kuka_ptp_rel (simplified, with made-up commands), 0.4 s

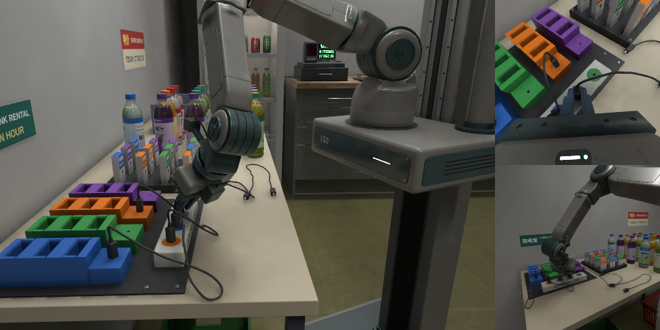R joints 17 63 44 112 81 -76 -24, 552 7 59, 27 -60 -75, -91 -41 0, 12. Torso joints 592. Base. Camera 707 685 357, -38 -87 -30, -92 40 0

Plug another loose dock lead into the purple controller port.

PTP_REL {A1 -0.39, A2 0.53, A3 -0.47, A4 -0.25, A5 -0.30, A6 0.16, A7 0.40}
GRIP(0.0)
